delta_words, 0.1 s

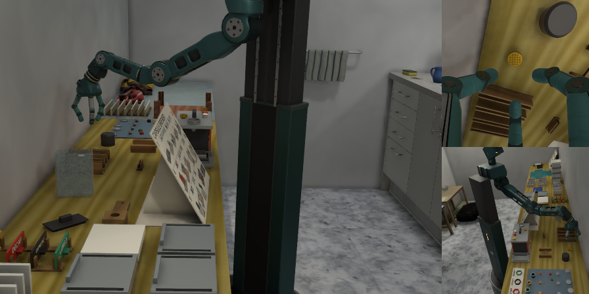R -495 486 2064, 0 100 1, 99 0 -15, 54, tips 0 -35 153, 30 17 153, -31 18 153. Base. Camera 620, 1 27 96, 100 -3 0

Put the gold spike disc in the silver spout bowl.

R down 21 close 1i500500500m500500500 B500500500
